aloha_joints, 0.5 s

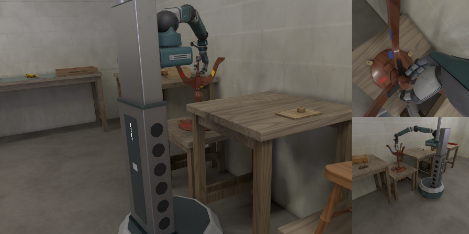R joints -37 73 42 65 41, 562 426 955, -60 4 -80, 80 -5 -60, 39, tips 15 20 124, 24 73 125, 6 73 125. Torso joints 754. Base. Camera -637 -1131 1154, 52 81 -26, 83 -55 -6
[-0.652, 1.269, 0.731, 1.143, 0.714, 0.40, 0.015, 0.020, 0.124, 0.024, 0.073, 0.125, 0.006, 0.073, 0.125, 0.754, 0.000, 0.000, 0.000]

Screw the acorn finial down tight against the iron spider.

[-0.711, 1.336, 0.595, 1.165, -0.403, 0.40, 0.015, 0.020, 0.124, 0.024, 0.074, 0.125, 0.006, 0.074, 0.125, 0.754, 0.000, 0.000, 0.000]
